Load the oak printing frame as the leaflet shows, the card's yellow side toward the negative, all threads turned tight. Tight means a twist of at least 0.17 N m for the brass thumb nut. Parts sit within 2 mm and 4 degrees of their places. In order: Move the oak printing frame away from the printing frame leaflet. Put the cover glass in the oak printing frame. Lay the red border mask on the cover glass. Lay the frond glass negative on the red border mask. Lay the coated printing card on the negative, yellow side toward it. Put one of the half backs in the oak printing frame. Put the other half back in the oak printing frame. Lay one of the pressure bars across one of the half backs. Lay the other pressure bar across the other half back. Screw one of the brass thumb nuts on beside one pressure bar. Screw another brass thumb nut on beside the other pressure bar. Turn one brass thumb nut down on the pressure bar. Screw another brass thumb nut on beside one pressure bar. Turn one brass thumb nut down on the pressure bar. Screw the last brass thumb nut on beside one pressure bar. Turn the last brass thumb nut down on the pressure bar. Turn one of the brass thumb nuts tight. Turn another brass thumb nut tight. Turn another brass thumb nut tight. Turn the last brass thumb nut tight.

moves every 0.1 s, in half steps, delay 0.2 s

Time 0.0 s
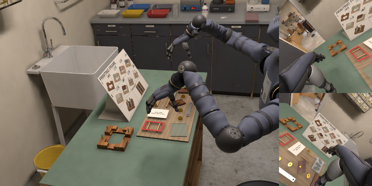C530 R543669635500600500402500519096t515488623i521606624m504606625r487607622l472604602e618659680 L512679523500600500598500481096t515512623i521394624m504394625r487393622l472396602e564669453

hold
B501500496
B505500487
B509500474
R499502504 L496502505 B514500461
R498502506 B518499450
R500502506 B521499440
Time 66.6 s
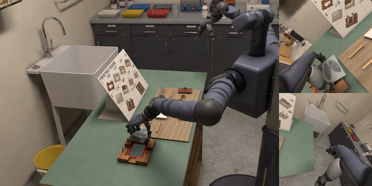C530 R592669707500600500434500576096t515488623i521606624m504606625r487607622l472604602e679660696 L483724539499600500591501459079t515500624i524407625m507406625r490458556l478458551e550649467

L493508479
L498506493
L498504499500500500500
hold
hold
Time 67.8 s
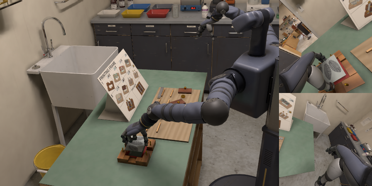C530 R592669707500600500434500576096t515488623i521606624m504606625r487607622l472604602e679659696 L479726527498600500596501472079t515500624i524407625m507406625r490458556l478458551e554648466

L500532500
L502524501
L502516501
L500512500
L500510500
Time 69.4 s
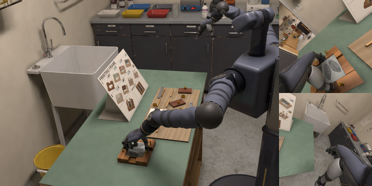C530 R592669707500600500434500576096t515488623i521606624m504606625r487607622l472604602e679659696 L479736528498600498596501472082t515502624i524405625m507405626r490458556l478458551e549652466

Lr500502506l501503503
Lr500501505l501502505
hold
Lm499500500r500500502l500500502
L500490500r500500502l500500502
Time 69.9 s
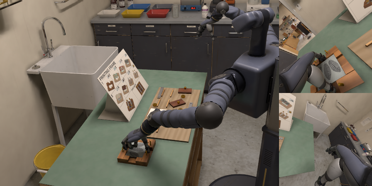C530 R592669707500600500434500576096t515488623i521606624m504606625r487607622l472604602e679659696 L479736528498600498596501472095t515508624i524398625m507399625r490459561l479461554e549652466

L500470500r500500502
L501452502500502500500r500500502l500500502
L504442507500504500500r500500502e519480497
L512448524500516500500r500500502l501500502e512484501
L521464552501532498500e496488505
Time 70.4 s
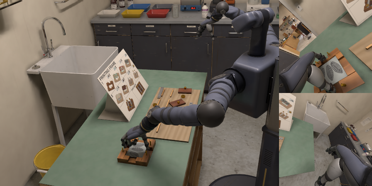C530 R592669707500600500434500576096t515488623i521606624m504606625r487607622l472604602e679659696 L478730528498600498596501472095t515508624i524398625m506398625r490459564l478461557e551649466

L529482581501548498500r500501501e476494510
L540494609501564498500e456504517
L547500621501574498500e440514523
L549500628502578499500e427528529
L549500630502580499500e414542538
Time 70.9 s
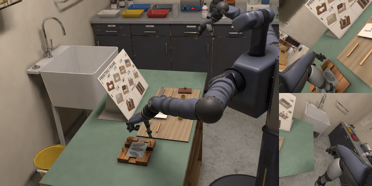C530 R592669707500600500434500576096t515488623i521606624m504606625r487607622l472604602e679659696 L485722545498600499580500440095t515508624i524398625m506398625r490460566l479461559e548647468

L551500631502580499500e407558549
L549500630502578499500
L547502628502576501500
L545502614502570501500
L538508594501558498500
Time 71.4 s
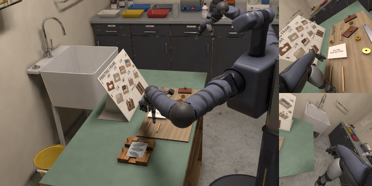C530 R592669707500600500434500576096t515488623i521606624m504606625r487607622l472604602e679660696 L499722580499600500519501402095t515508624i524398625m506398625r490460566l479461559e525660481

L525516565501540498500
L513526535502522501500
L505526512
L501518502
L500510500500500500500
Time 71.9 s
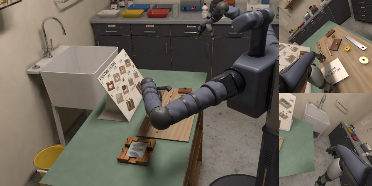C530 R592669707500600500434500576096t515488623i521606624m504606625r487607622l472604602e679660696 L508726602500600501472501404095t515508624i524398625m506398625r490460566l479461559e509675500

hold
hold
hold
hold
hold
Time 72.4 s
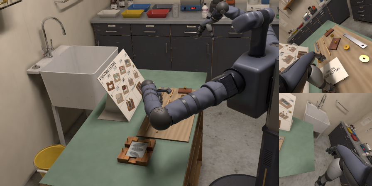C530 R592669707500600500434500576096t515488623i521606624m504606625r487607622l472604602e679660696 L508728602500600501472501404095t515508624i524398625m506398625r490460566l479461559e508676501

L502514499
L502526499
L502528499
L500522500e499500504
L500518500e499498502
L500514500e499500504
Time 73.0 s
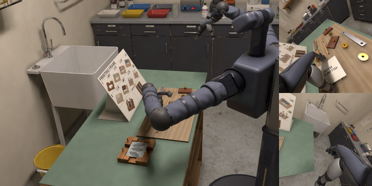C530 R592669707500600500434500576096t515488623i521606624m504606625r487607622l472604602e679660696 L508733602500600501472501404095t515508624i524398625m506398625r490460566l479461559e508677501

hold
hold
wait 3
Lt500494500i500506500m500505500
hold
Lt500495500i500505500m500505500
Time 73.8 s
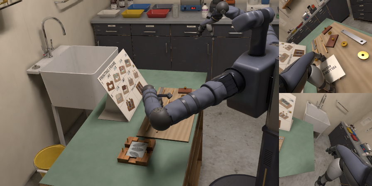C530 R592669707500600500434500576096t515488623i521606624m504606625r487607622l472604602e679659696 L508735602500600501472501404094t515508624i524399625m506399625r490460566l479461559e508677501

Lt500495500i500505500m500505500
Lt500494500i500505500m500505500
Lt500499500i500501500m500505500
Lt500495501i500502501m500501500
Lt500491501i500503501m500501500r500500497l500500498
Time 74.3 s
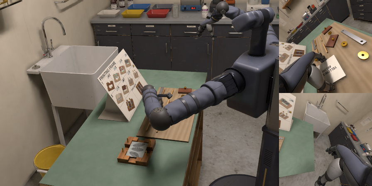C530 R592669707500600500434500576096t515488623i521606624m504606625r487607622l472604602e679659696 L508735602500600501472501404080t515501624i524407625m506406625r490460566l479461559e508677501

Lt500491501
Lt500493501m500503500r500500497l500500497
Li500504500r500500497
Ll500500498
hold
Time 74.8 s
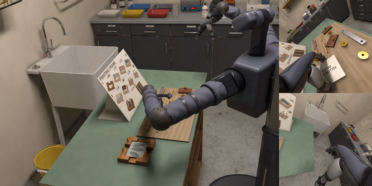C530 R592669707500600500434500576096t515488623i521606624m504606625r487607622l472604602e679659696 L508735602500600501472501404080t515500624i524406626m506405625r490460563l479461557e508677501

L500492500r500499498l500499498
L500476500
L499460498500498500500
L498454491500496500500
L494460478500486500500
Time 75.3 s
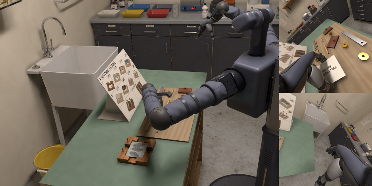C530 R592669707500600500434500576096t515488623i521606624m504606625r487607622l472604602e679659696 L508732602500600501472501404080t515501625i524406625m506406625r490459560l479460554e508676501

L485470456500474500500
L472482430500458500500
L461492402500440500500
L458498384500430500500e589428413
L457500380500428500500
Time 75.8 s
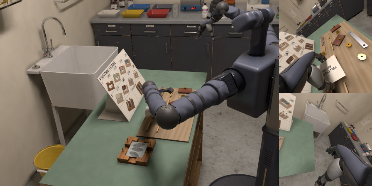C530 R592669707500600500434500576096t515488623i521606624m504606625r487607622l472604602e679659696 L503724590500600501497501400080t515501625i524406625m506406625r490459559l479460554e515668491

L455500379500428500500
L453500379500426500500
L452500381500426500500
L453500379498426499500e568476473
L455500386498430499500e556494476
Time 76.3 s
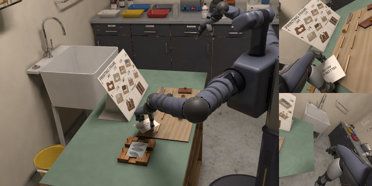C530 R592669707500600500434500576096t515488623i521606624m504606625r487607622l472604602e679659696 L490724557499600501562502421080t515501625i524406625m506406625r490459559l479460554e539649472

L460500397500436500500
L467502418500450500500
L478506444498466499500
L487508471498480499500
L493508488
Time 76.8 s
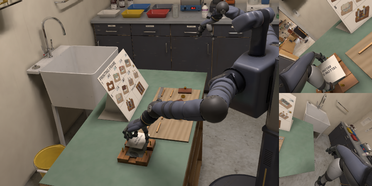C530 R592669707500600500434500576096t515488623i521606624m504606625r487607622l472604602e679659696 L480724530499600501594502467080t515501625i524406625m506406625r490459559l479460554e553646467

L499506498t501493501i499504501r499499499l500499500
hold
hold
L500500500
hold
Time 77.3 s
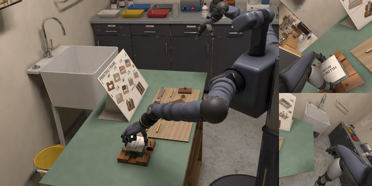C530 R592669707500600500434500576096t515488623i521606624m504606625r487607622l472604602e679659696 L479726528499600500596501472080t516500625i523406626m506406625r490458559l478459554e553646466

L500500500500498500500
hold
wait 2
L499518502502500499500
L499536502
L498538501
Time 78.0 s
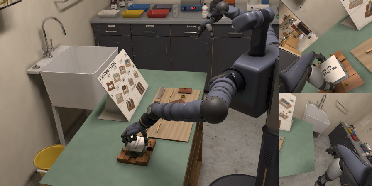C530 R592669707500600500434500576096t515488623i521606624m504606625r487607622l472604602e679659696 L479726528499600500596501473080t516500625i523406626m506406625r490458559l478459554e553646466

L498532499
L500524500
L502516499
hold
L500502500
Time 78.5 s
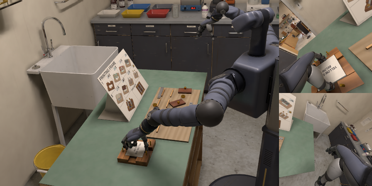C530 R592669707500600500434500576096t515488623i521606624m504606625r487607622l472604602e679659696 L478734528499600501596501473080t516500625i523406626m506406625r490458559l478459554e550650467

L500502500501500498500
hold
hold
Lt500495500i500503500m500502500
Lt500498500i500501500m500501500
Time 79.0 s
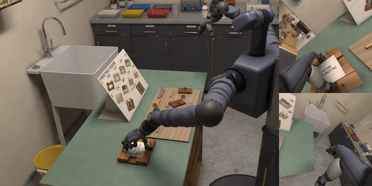C530 R592669707500600500434500576096t515488623i521606624m504606625r487607622l472604602e679659696 L479735528500600501596501473080t515501625i523406626m506406625r490458559l478459554e550650467

Lt500501500i500499500m500499500
L500502500t500502500i500498500m500498500
Lt500503500i500497500m500497500
hold
Lm500498500r500500502l500500502
Ll501502503
L500498500t500501500i500499500l501501503
L500486500r500500502l501501503
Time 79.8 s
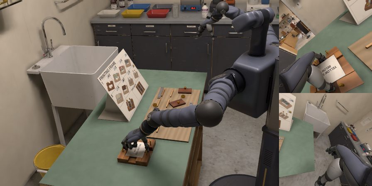C530 R592669707500600500434500576096t515488623i521606624m504606625r487607622l472604602e679659696 L479735528500600501596500473087t515504624i523402625m506402625r490458560l478459555e549650467

L500474500
L502468499r500500502l500500502e516492496
L500468500r500500502
L500480500r500500502l500500501
hold
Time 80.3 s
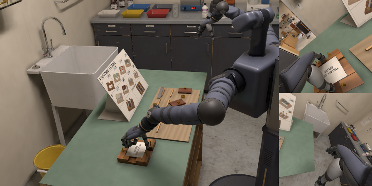C530 R592669707500600500434500576096t515488623i521606624m504606625r487607622l472604602e679659696 L479730528500600501596500473089t515505624i523401625m506402625r490459563l479461559e551648466

Lr500501501
Lr500501501
L499496502t500496500i500504500m500504500r500501501
L502480507t500488500i500512500m500512500
L506466516t500488500i500511500m500512500
L515468542t500489500i500511500m500512500
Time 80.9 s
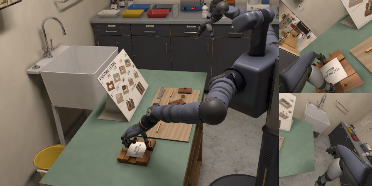C530 R592669707500600500434500576096t515488623i521606624m504606625r487607622l472604602e679659696 L479728528500600501596500473087t515504624i523403626m506403625r490460565l478461559e552648466

L526480572t500489500i500511500m500512500
L535492603t500489500i500511500m500512500
L542498624500498500500t500490500i500512500m500512500
L546500631t500491500i500511500m500505500
L551500631500498500500t500491500i500506500m500505500
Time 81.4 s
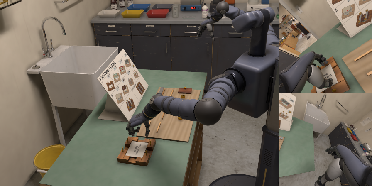C530 R592669707500600500434500576096t515488623i521606624m504606625r487607622l472604602e679659696 L484722543500600501596500473048t515485625i523422626m506423625r490460566l479461559e546650468

L553500629500498500500t500497500i500503500m500504500
L555502630m500501500
L557502628498498499500t500495499i500504499m500503499
L562502627498498499500t500498500i500501500m500501500e408578665
L564500626500498500500
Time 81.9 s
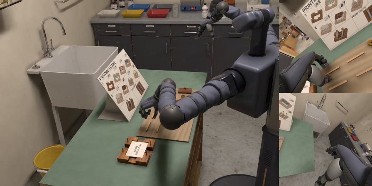C530 R592669707500600500434500576096t515488623i521606624m504606625r487607622l472604602e679659696 L498722578500600502597501475029t515476625i523432626m506432625r490460566l479461559e515668490

L567498625500498500500
L571500624i500499500e474530680
L574500622498498499500e488484677
L575500619e504454669
L577500617e522438660
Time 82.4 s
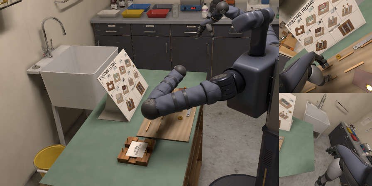C530 R592669707500600500434500576096t515488623i521606624m504606625r487607622l472604602e679659696 L516722612500600501597500477026t515474625i523433626m506433625r490460566l479461559e499684537

L582500616500500500500e538430652
Re500500500 L582500614500498500500e556422642
L583498611e573420633
L581498604502498501500e580434614
L571504588e576472592
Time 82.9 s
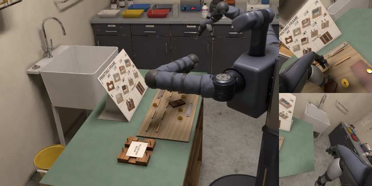C530 R592669707500600500435500576096t515488623i521606624m504606625r487607622l472604602e679659696 L537722644500600500598500479026t515474625i523433626m506433625r490460566l479461559e507667580

L555512570e560506567
L534522543501500498500e537520539
L514528518e516520517
L503524505e505514505
L502514501
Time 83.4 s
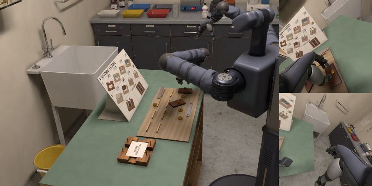C530 R593669707500600500434500576096t515488623i521606624m504606625r487607622l472604602e679659696 L554725665499600500598501480026t515474625i523433626m506433625r490460566l479461559e525661603

hold
hold
hold
hold
hold
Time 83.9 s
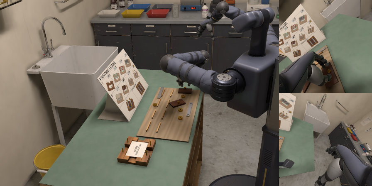C530 R592669707500600500434500576096t515488623i521606624m504606625r487607622l472604602e679659696 L554728666500600500598500480026t515474625i523433626m506433625r490460566l479461559e526663604

L499512498
L499522496
L501524498
L500518500
L500510500
hold
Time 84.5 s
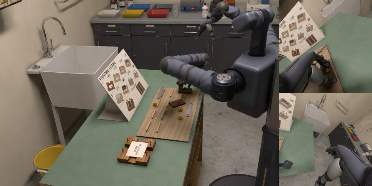C530 R592669707500600500434500576096t515488623i521606624m504606625r487607622l472604602e679659696 L554732665500600500598500480026t515474625i523433626m506433625r490460566l479461559e525665604

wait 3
Lt500494500i500506500m500505500
hold
Lt500494500i500506500m500505500
Lt500495500i500506500m500505500
Lt500495500i500506500m500505500
